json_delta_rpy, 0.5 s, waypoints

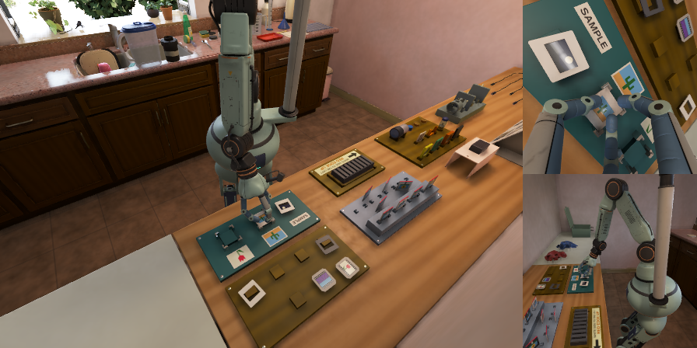R 404 -8 31, 41 23 -89, 75 -64 18, 27, tips 0 -22 143, 18 11 144, -17 13 143. Base. Camera 904 -124 694, -72 15 -68, 20 98 1

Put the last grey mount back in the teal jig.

{"arm": {"position": {"x": 47.6, "y": 64.9, "z": 42.8}, "rotation": {"roll": -0.1, "pitch": -3.6, "yaw": -1.9}, "grip": 0.50, "thumb": {"thumb_x": 0.0, "thumb_y": -22.0, "thumb_z": 3.9}, "index": {"index_x": 20.0, "index_y": 11.1, "index_z": 2.9}, "middle": {"middle_x": -20.0, "middle_y": 8.0, "middle_z": 3.0}}, "base": {"forward": 0.2, "left": -0.1, "turn_left": 0.0}}
